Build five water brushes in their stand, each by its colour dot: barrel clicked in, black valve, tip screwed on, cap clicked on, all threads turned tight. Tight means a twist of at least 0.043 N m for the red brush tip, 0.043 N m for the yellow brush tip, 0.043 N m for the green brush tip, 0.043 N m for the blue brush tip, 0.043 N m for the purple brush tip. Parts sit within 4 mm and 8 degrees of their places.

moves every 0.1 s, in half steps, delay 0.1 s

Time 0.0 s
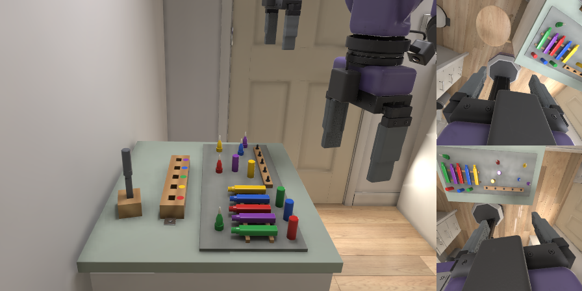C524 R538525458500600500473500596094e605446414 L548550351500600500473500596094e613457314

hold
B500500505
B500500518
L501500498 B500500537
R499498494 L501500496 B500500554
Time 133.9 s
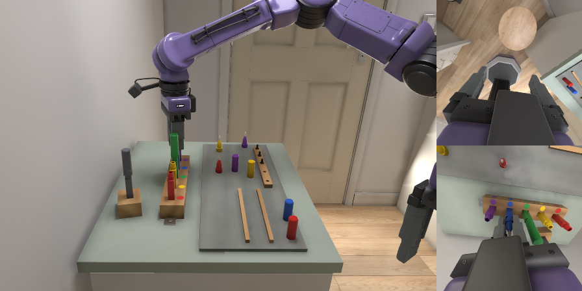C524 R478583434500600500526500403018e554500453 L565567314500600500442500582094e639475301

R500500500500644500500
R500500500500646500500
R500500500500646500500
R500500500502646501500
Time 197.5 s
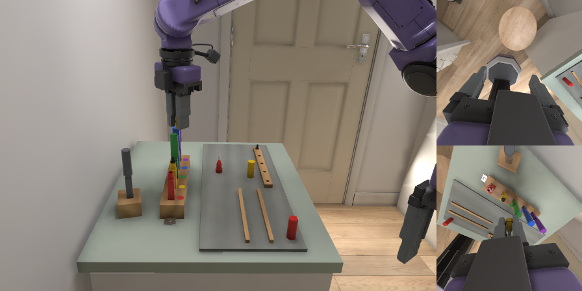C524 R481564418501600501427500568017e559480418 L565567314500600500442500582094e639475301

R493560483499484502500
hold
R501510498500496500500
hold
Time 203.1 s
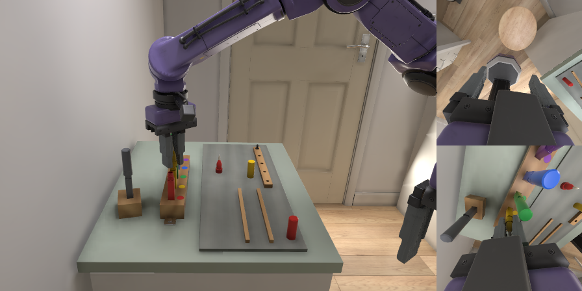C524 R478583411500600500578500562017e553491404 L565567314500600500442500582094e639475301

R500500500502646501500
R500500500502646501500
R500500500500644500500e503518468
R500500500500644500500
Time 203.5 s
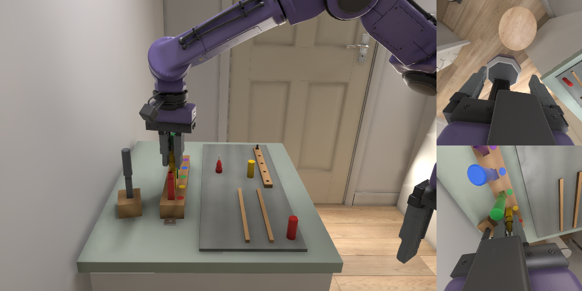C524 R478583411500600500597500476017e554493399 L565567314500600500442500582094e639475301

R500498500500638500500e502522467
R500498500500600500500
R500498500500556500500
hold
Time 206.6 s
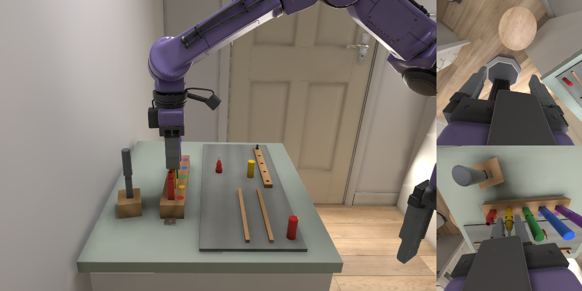C524 R478583411500600500475500597025e553489412 L565567314500600500442500582094e639475301

R500500500500356500500
R500498500500354500500e497502542
R500500500500354500500
R500500500500354500500
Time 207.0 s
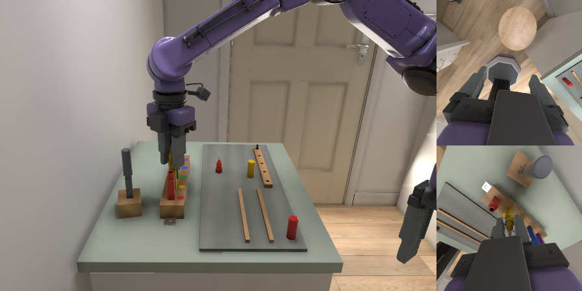C524 R478583411500600500413500549025e552489419 L565567314500600500442500582094e639475301

R500500500500356500500
R500500500500356500500
R500500500500356500500
R500498500500356500500
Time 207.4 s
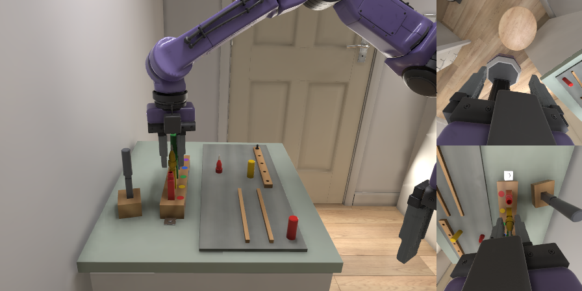C524 R478583411500600500402500480025e551491427 L565567314500600500442500582094e639475301

R500498500500354500500
R500498500498354499500
R502500501498354499500
R500500500497356500500
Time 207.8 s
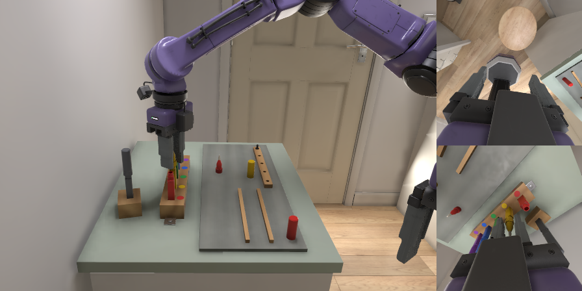C524 R478583411500600500457501410025e551494435 L565567314500600500442500582094e639475301

R500500500499356502500
R500500500499356502500
R500500500500380500500
R500500500500422500500
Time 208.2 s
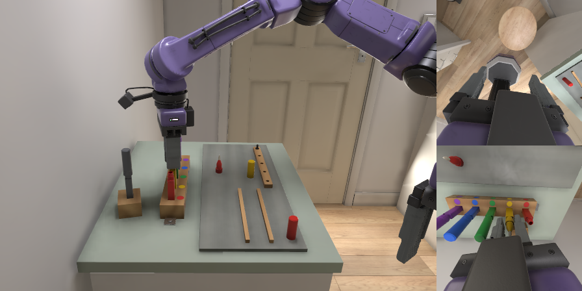C524 R478583411500600500536500407025e550498442 L565567314500600500442500582094e639475301

hold
hold
R501500498500498500497
hold
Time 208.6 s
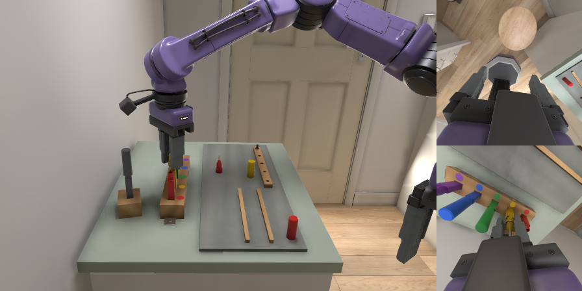C524 R478583411500600500565500424025e550500444 L565567314500600500442500582094e639475301

R501500498500502500497
hold
R500498500500502500497
R500498500500500500500
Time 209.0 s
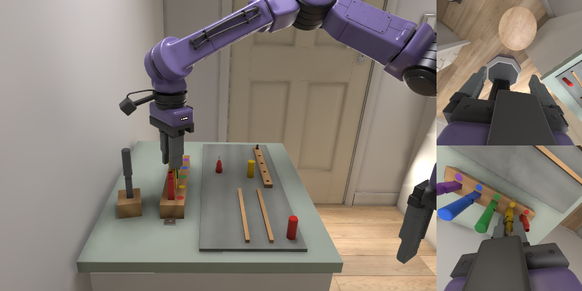C524 R478583411500600500565500424019e550500444 L565567314500600500442500582094e639475301

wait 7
R502496501
hold
hold
hold
R500496500500544500500e501494496
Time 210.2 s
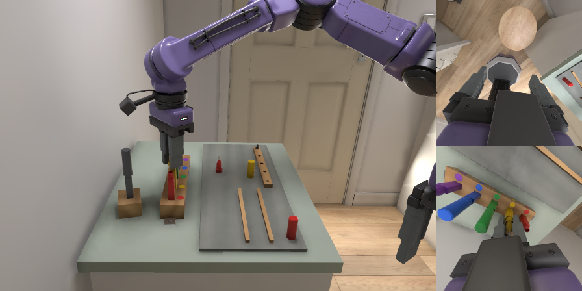C524 R478583411500600500565500424018e550500444 L565567314500600500442500582094e639475301

R500498500500590500500
R500498500500630500500
R500498500500642500500
R500498500502644501500
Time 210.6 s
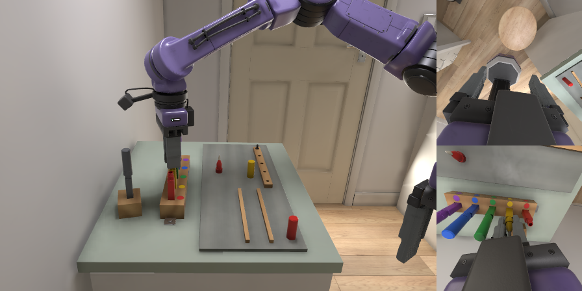C524 R478583411500600499523499403018e550498442 L565567314500600500442500582094e639475301

R500498500501644498500
R502498501501646498500
R502498501500646500500
R500498500502646501500
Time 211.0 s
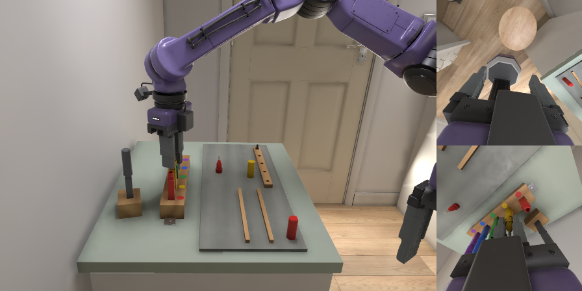C524 R478583411501600499445500416018e551494435 L565567314500600500442500582094e639475301

R501498498502644501500
R500498500500644500500
R500498500500644500500
R500498500500646500500
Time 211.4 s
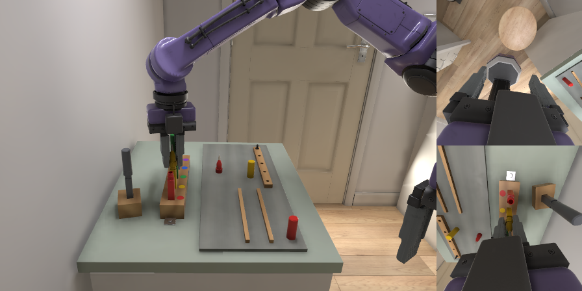C524 R478583411500600500402500482018e551490428 L565567314500600500442500582094e639475301

R500498500501646498500
R500498500501646498500
R500498500500644500500
R500498500502644501500
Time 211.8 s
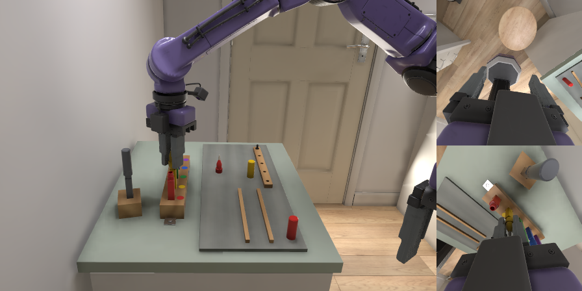C524 R478583411501600500420501560018e552489420 L565567314500600500442500582094e639475301

R500498500502644501500
R500498500500646500500
R500498500500646500500
R500498500500646500500
